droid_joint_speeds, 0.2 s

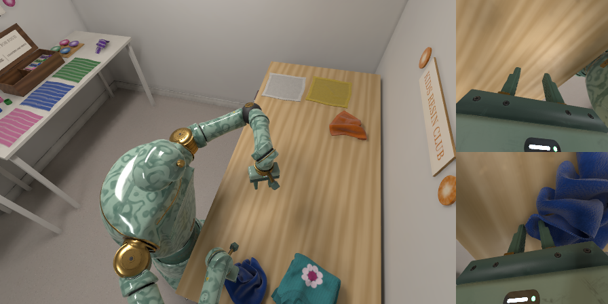R joints 87 49 -91 138 -142 109 151, 358 -172 815, 2 0 -100, 99 -12 2, 27. L joints 110 40 -76 114 150 -131 56, 451 154 1001, 0 0 -100, -93 -36 0, 46. Torso joints 221. Base. Camera 500 -344 1894, -20 57 -80, 97 23 -8

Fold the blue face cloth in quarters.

[0.01, -0.02, 0.00, -0.05, 0.02, 0.01, -0.03, 0.78, 0.00, 0.00, 0.00, 0.00, 0.00, 0.00, 0.00, 0.58, 0.000, 0.000, 0.000, 0.00]
